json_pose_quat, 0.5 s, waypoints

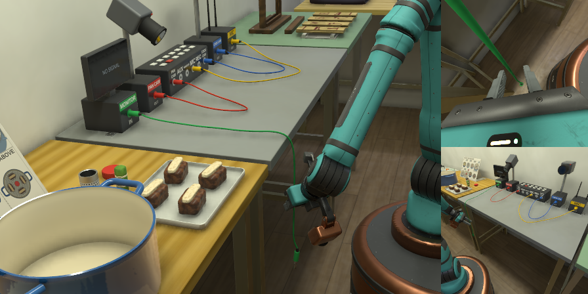R 270 421 660, 66 -25 -71, -36 -93 0, 38. Camera -570 1464 1439, 67 -62 -41, -70 -71 -6
{"arm": {"position": [0.270, 0.421, 0.660], "rotation": [0.069, 0.909, -0.170, 0.374], "gripper": 0.038}}

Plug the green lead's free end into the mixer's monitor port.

{"arm": {"position": [0.281, 0.407, 0.626], "rotation": [0.069, 0.909, -0.167, 0.375], "gripper": 0.014}}
